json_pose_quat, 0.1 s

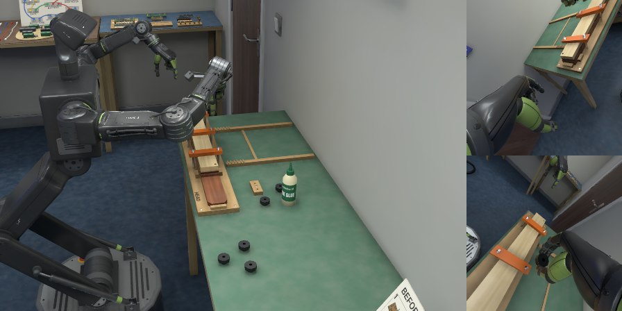R 499 12 157, 1 -1 -100, -2 100 -1, 23, tips 15 28 124, 23 66 125, 6 66 125, -10 43 56, -22 41 51. L 371 438 151, 1 0 -100, -84 55 0, 49, tips 15 -3 125, 15 -90 126, 6 -44 74, -10 -40 66, -21 -39 60. Base. Camera 235 -1685 916, 17 86 -48, 98 -20 0
{"right": {"position": [0.499, 0.012, 0.157], "rotation": [0.005, -0.009, 1.000, -0.005], "gripper": 0.023, "thumb": [0.015, 0.028, 0.124], "index": [0.023, 0.066, 0.125], "middle": [0.006, 0.066, 0.125], "ring": [-0.010, 0.043, 0.056], "little": [-0.022, 0.041, 0.051]}, "left": {"position": [0.371, 0.438, 0.151], "rotation": [0.004, -0.477, 0.879, -0.001], "gripper": 0.049, "thumb": [0.015, -0.003, 0.125], "index": [0.015, -0.090, 0.126], "middle": [0.006, -0.044, 0.074], "ring": [-0.010, -0.040, 0.066], "little": [-0.021, -0.039, 0.060]}, "base": [0.000, 0.000, 0.000]}

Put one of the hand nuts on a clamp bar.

{"right": {"position": [0.498, 0.076, 0.157], "rotation": [0.007, -0.079, 0.997, 0.000], "gripper": 0.008, "thumb": [0.017, 0.053, 0.115], "index": [0.022, 0.055, 0.121], "middle": [0.006, 0.053, 0.120], "ring": [-0.011, 0.042, 0.056], "little": [-0.021, 0.041, 0.052]}, "left": {"middle": [0.006, -0.043, 0.073]}}
